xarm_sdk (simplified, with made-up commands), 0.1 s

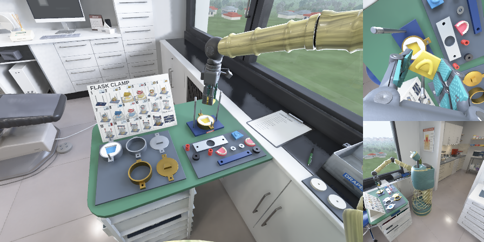R 813 -207 222, 0 0 -100, -89 46 0, 54. Base. Head -5 40. Camera 135 -8 657, 76 -7 -64, -9 -100 0
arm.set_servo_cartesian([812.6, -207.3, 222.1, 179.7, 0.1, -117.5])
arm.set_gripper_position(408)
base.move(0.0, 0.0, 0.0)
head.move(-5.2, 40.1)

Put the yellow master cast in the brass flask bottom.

arm.set_servo_cartesian([839.3, -214.2, 193.7, 180.1, 0.3, -134.5])
arm.set_gripper_position(335)
base.move(0.1, 0.0, 0.0)
head.move(-5.3, 40.1)
